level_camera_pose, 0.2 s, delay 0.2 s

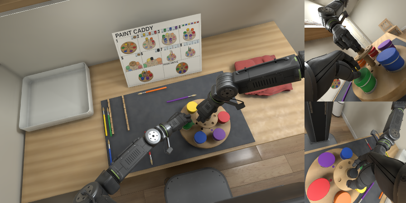R 170 759 256, 22 96 17, -77 27 -57, 41, tips 12 13 104, 20 66 105, 5 66 106, -8 34 56, -18 33 50. L 84 809 245, 47 82 33, -67 57 -47, 2, tips 13 -33 104, 20 -48 105, 5 -48 105, -8 -34 55, -18 -33 50. Base. Camera 894, -8 91 40, 100 9 0
R542690314522596517423527443041t500500500i500500500m500500500r500500500l500500500 L521702311547582533433557453002t500500500i500500500m500500500r500500500l500500500 B500500500

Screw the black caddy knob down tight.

R542690314502597526492526404041 L521704311547582533433557453027t497525502
